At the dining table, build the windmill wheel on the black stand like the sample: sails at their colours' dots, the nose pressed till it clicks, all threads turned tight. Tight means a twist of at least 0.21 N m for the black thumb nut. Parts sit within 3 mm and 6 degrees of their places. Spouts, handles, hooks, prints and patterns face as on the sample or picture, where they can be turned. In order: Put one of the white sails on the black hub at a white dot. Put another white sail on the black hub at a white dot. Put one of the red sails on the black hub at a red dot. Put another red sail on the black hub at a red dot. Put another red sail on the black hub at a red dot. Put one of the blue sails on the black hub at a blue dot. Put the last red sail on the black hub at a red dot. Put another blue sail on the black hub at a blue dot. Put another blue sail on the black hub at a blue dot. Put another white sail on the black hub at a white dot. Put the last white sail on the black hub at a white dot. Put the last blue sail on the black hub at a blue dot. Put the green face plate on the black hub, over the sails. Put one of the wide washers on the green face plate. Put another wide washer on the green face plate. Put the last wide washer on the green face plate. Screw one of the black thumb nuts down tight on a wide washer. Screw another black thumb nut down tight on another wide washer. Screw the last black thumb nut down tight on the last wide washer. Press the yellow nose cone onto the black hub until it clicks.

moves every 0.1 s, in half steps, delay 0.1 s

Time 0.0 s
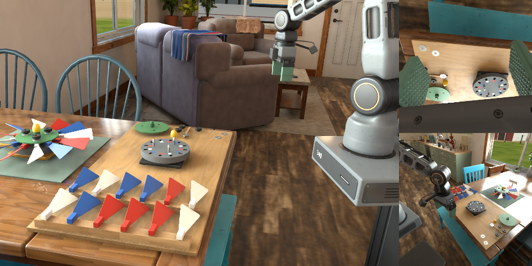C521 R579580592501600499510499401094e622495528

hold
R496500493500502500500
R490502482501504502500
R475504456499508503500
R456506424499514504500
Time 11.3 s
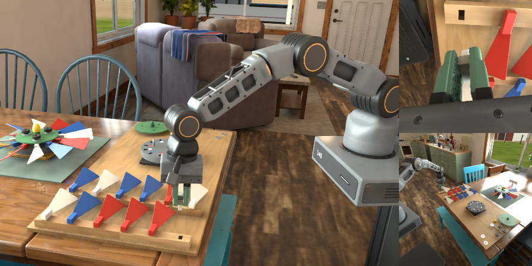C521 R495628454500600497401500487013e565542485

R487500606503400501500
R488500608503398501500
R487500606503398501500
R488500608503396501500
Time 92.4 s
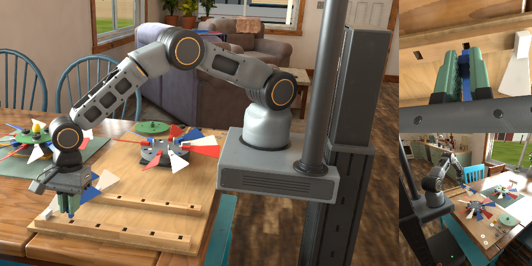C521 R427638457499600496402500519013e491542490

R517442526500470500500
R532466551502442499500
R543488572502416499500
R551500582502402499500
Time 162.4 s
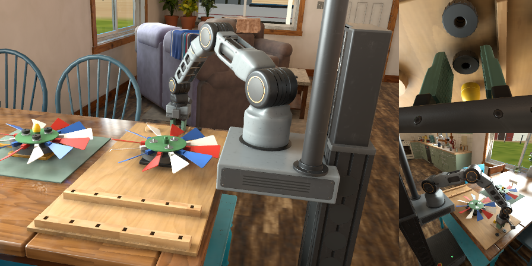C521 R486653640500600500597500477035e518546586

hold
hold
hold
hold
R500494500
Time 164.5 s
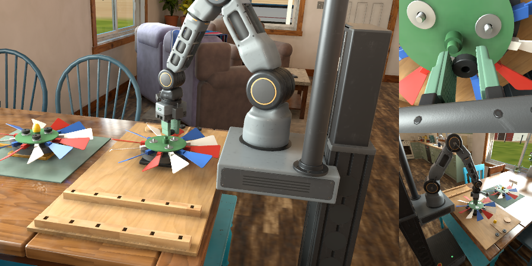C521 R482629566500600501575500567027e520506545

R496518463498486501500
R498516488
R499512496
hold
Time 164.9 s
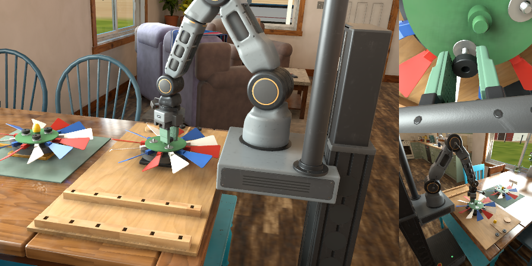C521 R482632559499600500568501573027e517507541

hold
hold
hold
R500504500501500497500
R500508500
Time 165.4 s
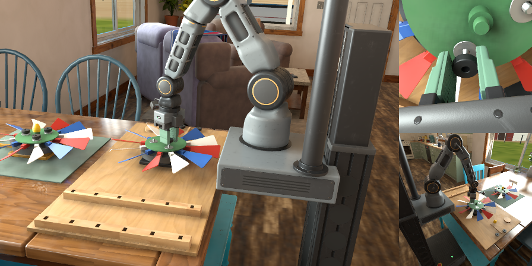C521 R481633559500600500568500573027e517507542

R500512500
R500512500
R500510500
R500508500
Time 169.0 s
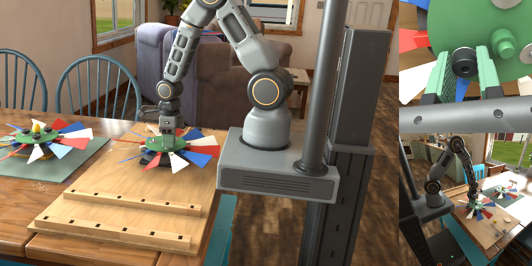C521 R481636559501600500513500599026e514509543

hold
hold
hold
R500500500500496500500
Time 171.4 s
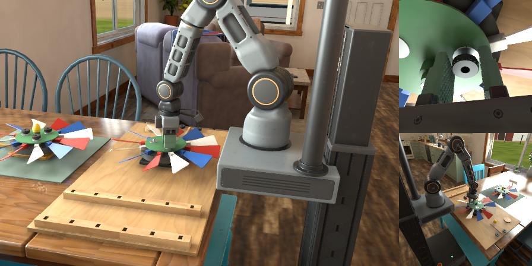C521 R481636558500600500529500404031e514509543

R500500500502386499500
R500500500502386499500
R500500500502388499500
R500500500502388499500
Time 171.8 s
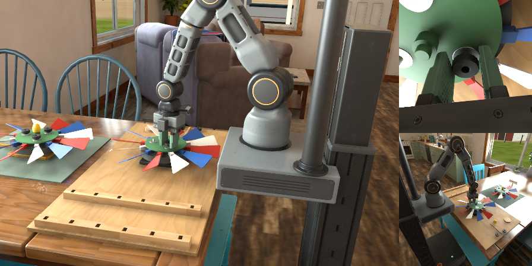C521 R481636558500600500591500457031e514509543

R500500500500388500500
R500498500500390500500
R501500502502406499500
R500500500502426499468
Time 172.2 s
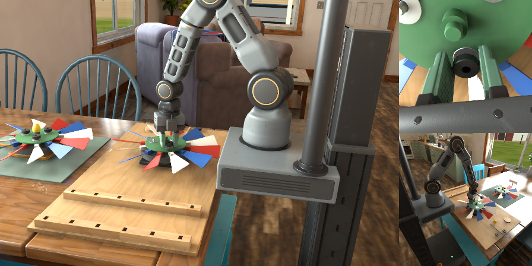C521 R481636559500600500590500543031e514509543

R500500500500458500500
hold
hold
hold
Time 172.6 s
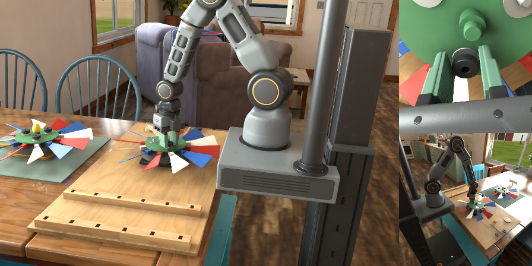C521 R482636559500600500581500559028e514509543

hold
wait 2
R500500500500528500500
R500500500500558500500
R499500498500586500500
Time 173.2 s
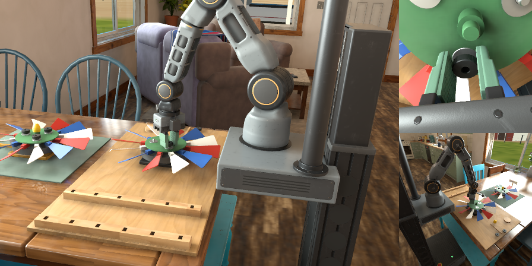C521 R482636559500600500585500552026e514509543

R499500498498602501500
R499500498498610501500
R499500498498612501500
R499500498498612501500
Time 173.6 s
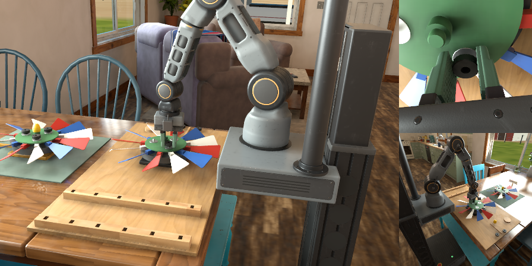C521 R482636559501600500599500484026e514509543

R499500498498612501500
R499500498498612501500
R497500499499612503500
R497500499499614503500
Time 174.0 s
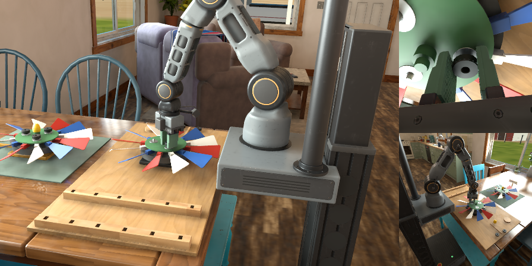C521 R482636559501600500546500411026e514509543

R497500499499614503500
R497500499499614503500
R498500501499612503500
R498500501499612503500
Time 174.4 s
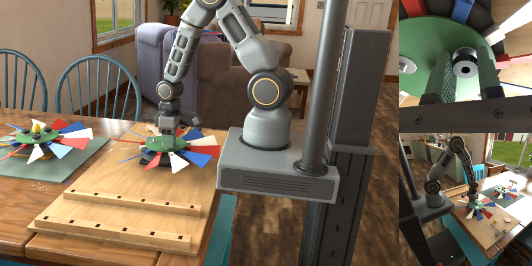C521 R482636558500600500465500406026e514509543

R498500501499614503500
R498500501499614503500
R498500501499612503500
R498500501499614503500
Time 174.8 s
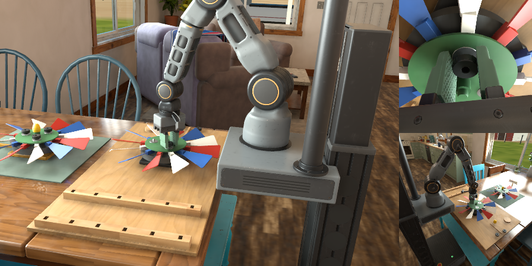C521 R482636558500600500412500453026e514509543

R498500501499614503500
R498500501499612503500
R498500501499614504500
R498500501501614504500
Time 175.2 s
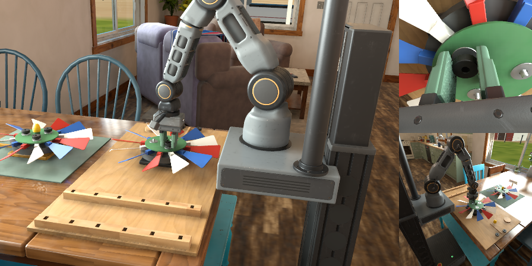C521 R482636558501600500406501534026e514509543

R500500500501614502500
R500500500501612502500
R500500500501608502500
R500500500501594502500
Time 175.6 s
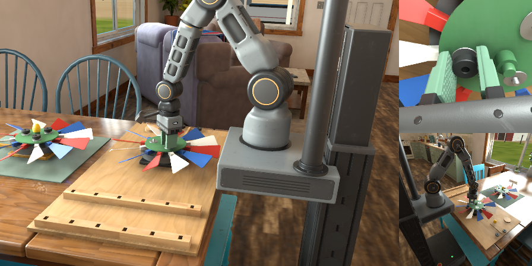C521 R482636558501600500462500592026e514509543

R500500500501574502510
R500500500501542502505
hold
hold
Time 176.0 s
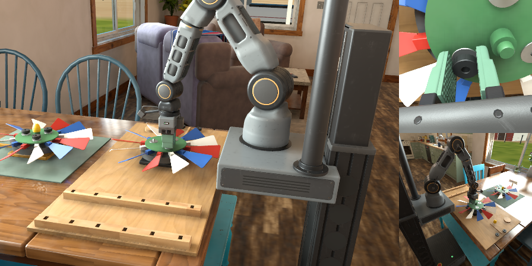C521 R481636559500600500516500599030e514509543

R500500500500494500500
R500500500500472500500
R500500500502444499500
R500500500502416499500
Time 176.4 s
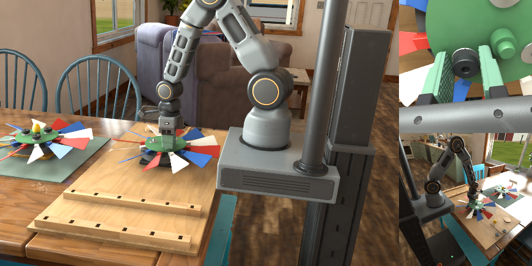C521 R482636558500600500502500600031e514509543

R500500500500398500500
R500500500500390500500
R500500500500388500500
R500500500500386500500
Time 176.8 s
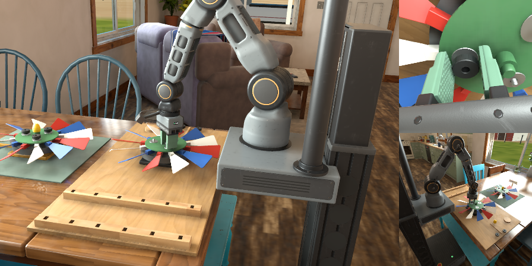C521 R482636558500600500441500581031e514509543

R500500500500386500500
R500500500502388499500
R500500500502386499500
R500500500500386500500
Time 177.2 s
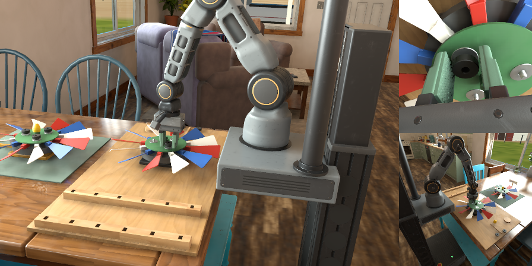C521 R482636558500600500401500511031e514509543

R500500500500388500500
R500500500500386500500
R500500500502386499500
R500500500502388499500
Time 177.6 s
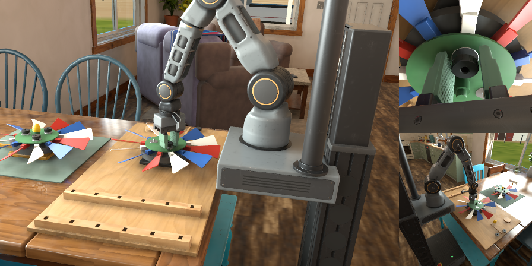C521 R482636558500600500433499426031e514509543

R500500500500388500500
R500500500500386500500
R501500502502388499500
R500500500502386499500
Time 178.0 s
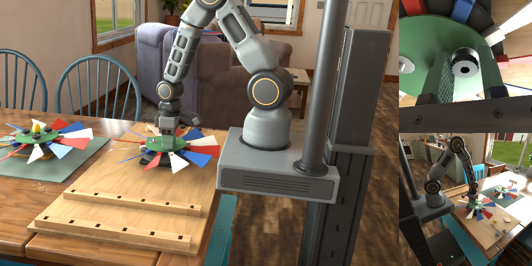C521 R482636558500600499498499400031e514509543

R500500500500388500500
R500500500500388500500
R500500500502388499500
R500500500502388499500
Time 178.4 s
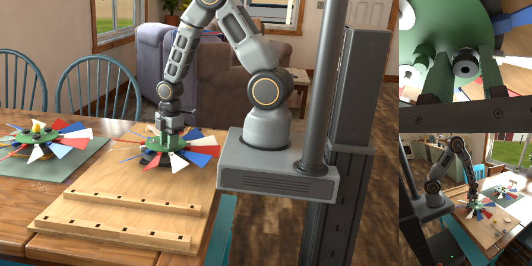C521 R482636558500600499573499432031e514509543

R500498500502388499500
R500498500500386500500
R500500500500388500500
R500500500500406500500
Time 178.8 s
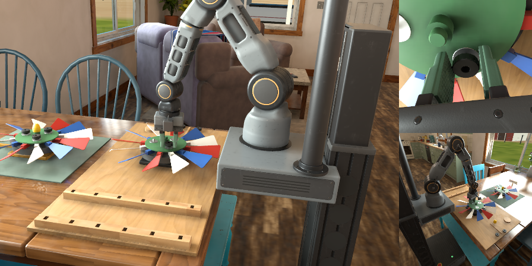C521 R482636558500600500600500508031e514509543

R500500500502428499468
R500500500502458499500
hold
hold
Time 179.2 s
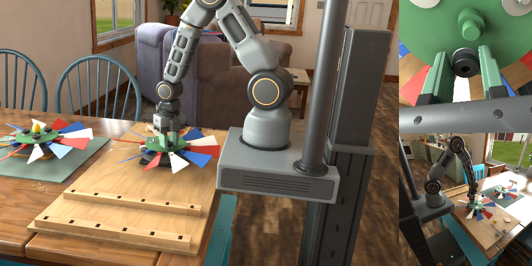C521 R482636558501600501581499558030e514509543

hold
hold
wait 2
R500500500498528501500
R500500500498560501500
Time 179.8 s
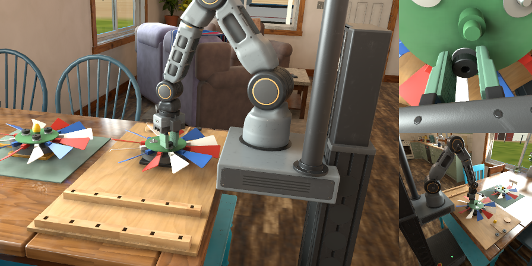C521 R482636558501600501581499559026e514509543

R500500500498586501500
R500500500498604501500
R500500500498614501500
R500500500498614501500
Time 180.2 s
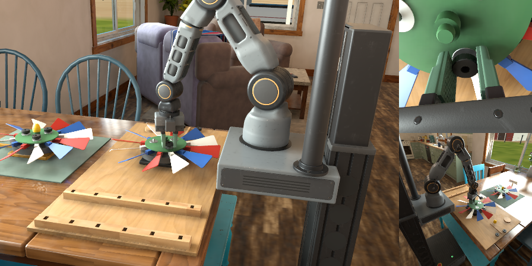C521 R482636558501600500600499505026e514509543

R500500500499614503500
R500500500499614503500
R500500500501614502500
R500500500500614500500
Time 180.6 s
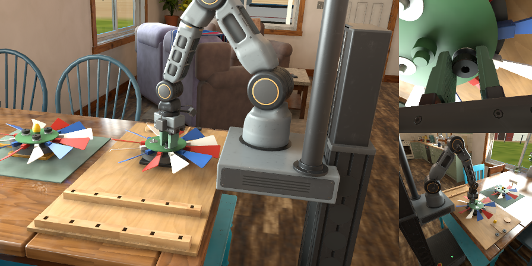C521 R482636558501600499570499428026e514509543

R500500500500616500500
R500500500500614500500
R500500500499612503500
R500500500499612503500
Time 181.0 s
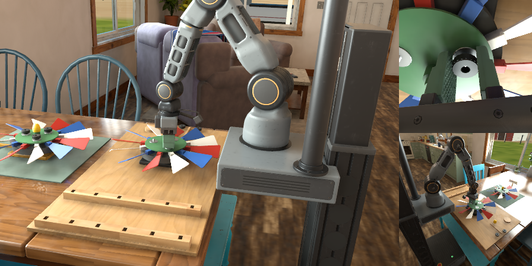C521 R482636559500600500493500400026e514509543

R500500500498614501500
R500500500498616501500
R500500500498616501500
R500500500498614501500
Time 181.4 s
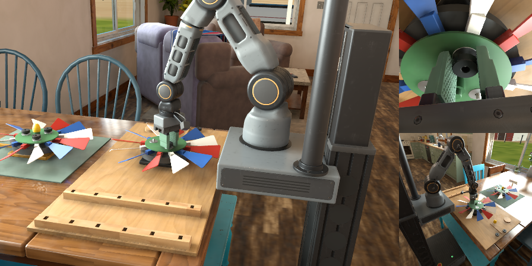C521 R482636559500600500415500447026e514509543

R500500500499614503500
R499500498499616503500
R499500498499616503500
R500500500499612503500
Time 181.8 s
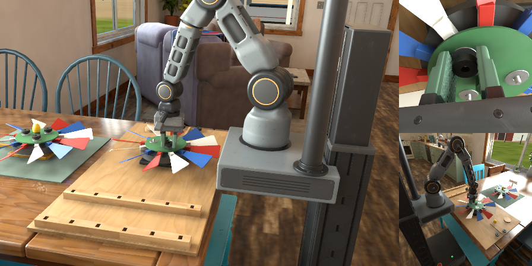C521 R482636559501600501402500517026e514509543

R498500501499596503500
R498500501499572503510
R498500501501540502505
R498500501501514502500
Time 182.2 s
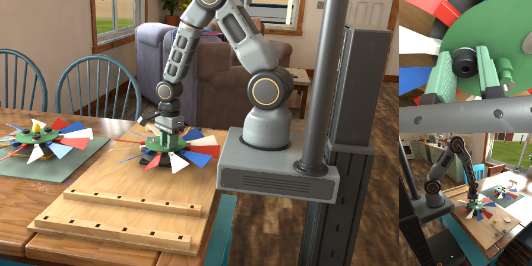C521 R482636559501600500436500577026e514509543

hold
R500500500501500502500
hold
R500500500500496500500
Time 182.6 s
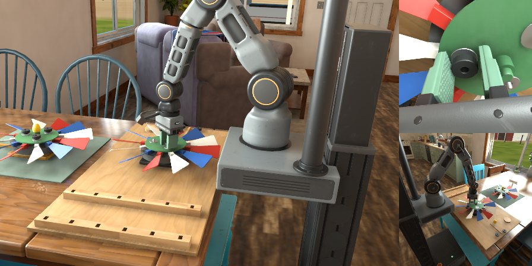C521 R481636559500600500441500581031e514509543

R500500500500472500500
R500500500500442500500
R500500500500414500500
R500500500500396500500
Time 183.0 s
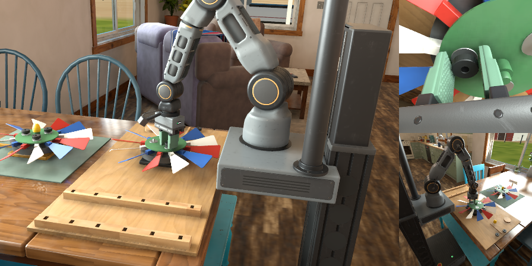C521 R482636559500600500426500567031e514509543

R500500500502390499500
R500500500502388499500
R499500498500386500500
R500500500500386500500
